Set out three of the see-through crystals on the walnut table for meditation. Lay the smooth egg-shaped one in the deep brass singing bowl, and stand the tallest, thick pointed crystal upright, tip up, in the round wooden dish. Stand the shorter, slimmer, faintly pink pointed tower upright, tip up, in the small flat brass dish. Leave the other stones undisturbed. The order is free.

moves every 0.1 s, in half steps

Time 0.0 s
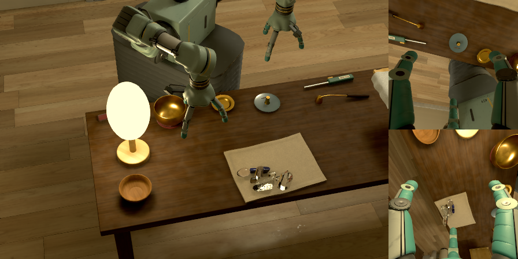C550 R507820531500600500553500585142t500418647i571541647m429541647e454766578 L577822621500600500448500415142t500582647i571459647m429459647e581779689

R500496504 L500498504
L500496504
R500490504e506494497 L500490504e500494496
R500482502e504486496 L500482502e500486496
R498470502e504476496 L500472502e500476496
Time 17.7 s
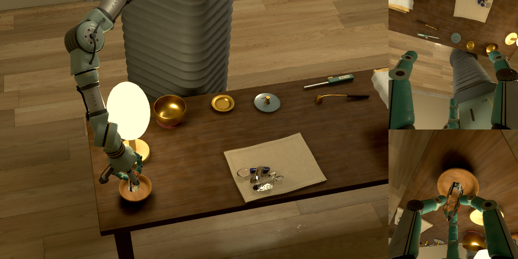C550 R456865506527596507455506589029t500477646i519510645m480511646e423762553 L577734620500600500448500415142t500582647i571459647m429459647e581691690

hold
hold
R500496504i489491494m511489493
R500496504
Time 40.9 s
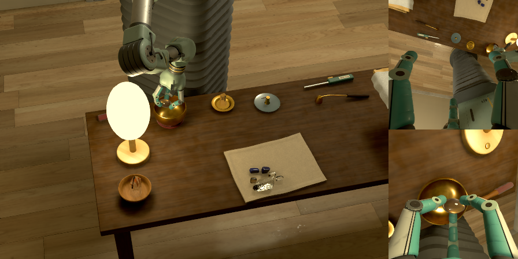C550 R478864588476596487416486553031t500476646i519511645m479512646e461771545 L577734620500600500448500415142t500582647i571459647m429459647e581691689

hold
R500500504
R500510502
R500522502e520508502
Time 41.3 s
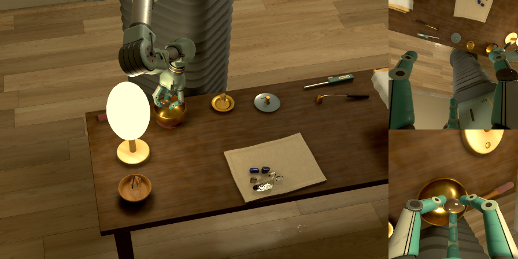C550 R478865588476596487416486553031t500476646i519511645m479512646e462771546 L577734620500600500448500415142t500582647i571459647m429459647e581691689

R500534502e530510501
R500540502e538514504
R500540502e534514504
R500536502e530512503
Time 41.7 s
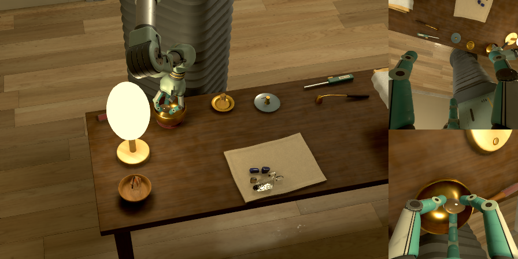C550 R478872588476596487416486553031t500476646i519511645m479512646e466773546 L577734620500600500448500415142t500582647i571459647m429459647e581691689

R500528502e520512504
R498520502e516508504
Ri492498497m512494495
R500504504
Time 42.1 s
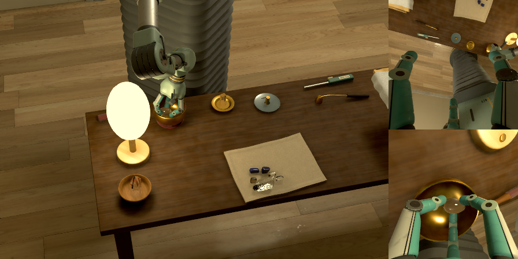C550 R478875588476596487416486553031t500476646i519511645m479512646e469775547 L577734621500600500448500415142t500582647i571459647m429459647e581691689

hold
hold
R498498502
hold
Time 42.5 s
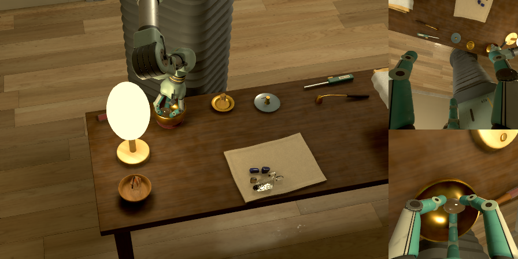C550 R478876588476596487416486553031t500476646i519511645m479512646e470775547 L577734620500600500448500415142t500582647i571459647m429459647e581691689

Rt500503499i496499499m506497498
Rt500501500i500500501m501500500
Rt500498500i501501500m499501500
Rt500498500i502501500m499501500
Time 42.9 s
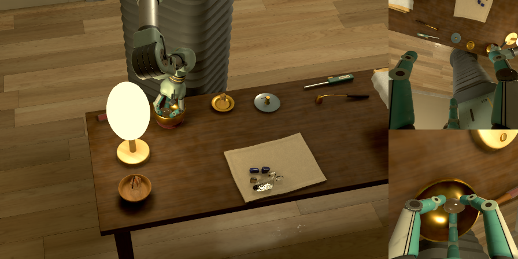C550 R478876588476596487416486553034t500475646i520511646m477513646e470775547 L577734620500600500448500415142t500582647i571459647m429459647e581691689

hold
Ri502501500
R498488502
R498470502i503502500e482488496
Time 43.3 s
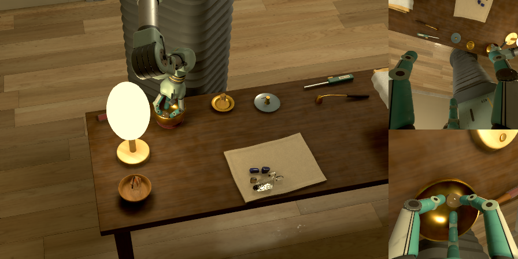C550 R478875588476596487416486553035t500474646i520512645m477513646e470775547 L577734620500600500448500415142t500582647i571459647m429459647e581691689

R506446499e465476492
R521420492i502501501m499500500e449468490
R541404481t500499500i502501501m498501500e457456489
R560402467t500498501
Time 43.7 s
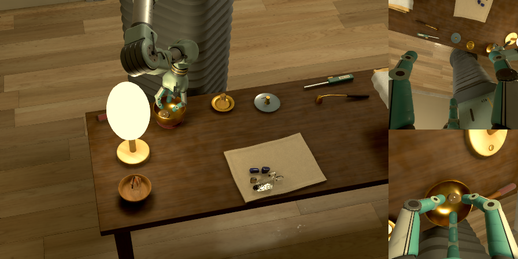C550 R481863586476596487416486553038t500473646i523514646m476514646e463771545 L577734620500600500448500415142t500582647i571459647m429459647e581691689

R579408457
R592414450i501501500
R599422447
R599428447
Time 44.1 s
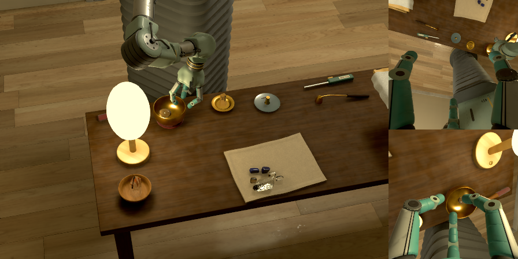C550 R496850578476596487416486553040t500472647i524514646m475514646e465761544 L577734620500600500448500415142t500582647i571459647m429459647e581691689

R588436454
R571448464
R549462475
hold
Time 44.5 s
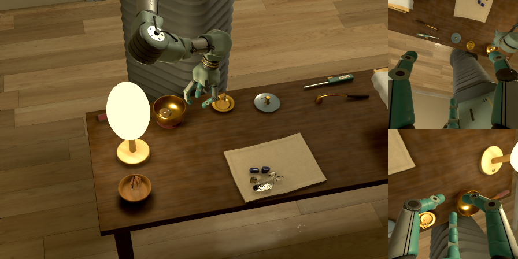C550 R508842572476596487416486553041t500472647i524514646m475514646e470755543 L577734620500600500448500415142t500582647i571459647m429459647e581691689

hold
hold
hold
hold
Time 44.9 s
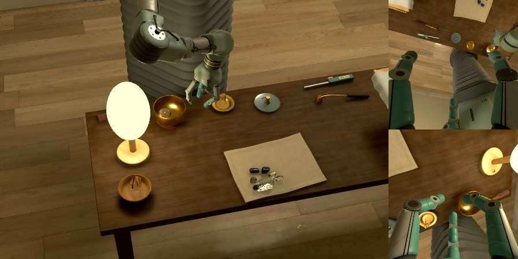C550 R508842572476596487416486553041t500472647i524514646m475514646e470755543 L577734620500600500448500415142t500582647i571459647m429459647e581691689

hold
R500498502
R500500502
hold
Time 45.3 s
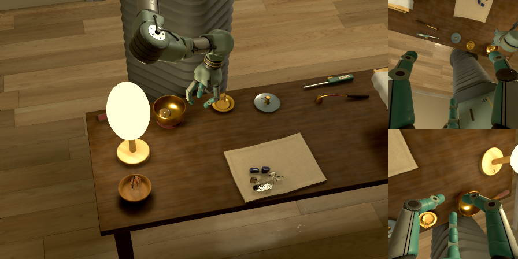C550 R508842571476596487416486553041t500472647i524514646m475514646e470755543 L577734620500600500448500415142t500582647i571459647m429459647e581691689

hold
hold
hold
hold
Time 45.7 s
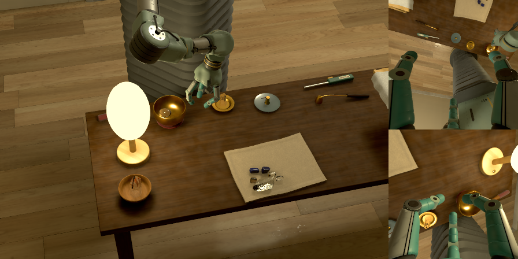C550 R508842571476596487416486553041t500472647i524514646m475514646e471755543 L577734620500600500448500415142t500582647i571459647m429459647e581691689

hold
hold
hold
hold
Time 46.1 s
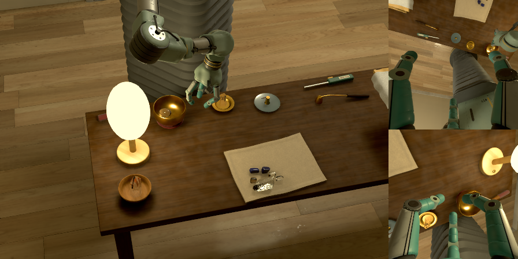C550 R508842571476596487416486553041t500472647i524514646m475514646e471755543 L577734620500600500448500415142t500582647i571459647m429459647e581691689

hold
hold
hold
hold
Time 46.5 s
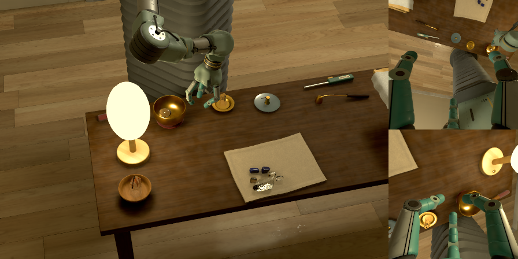C550 R508842571476596487416486553041t500472647i524514646m475514646e471755543 L577734620500600500448500415142t500582647i571459647m429459647e581691689

hold
hold
hold
hold
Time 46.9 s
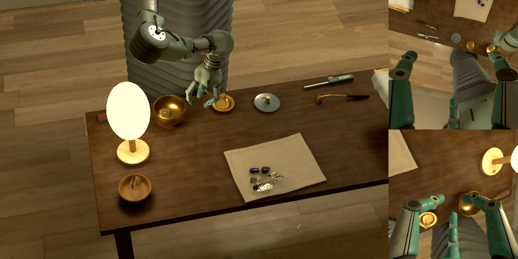C550 R508842571476596487416486553041t500472647i524514646m475514646e471755543 L577734620500600500448500415142t500582647i571459647m429459647e581691689

done
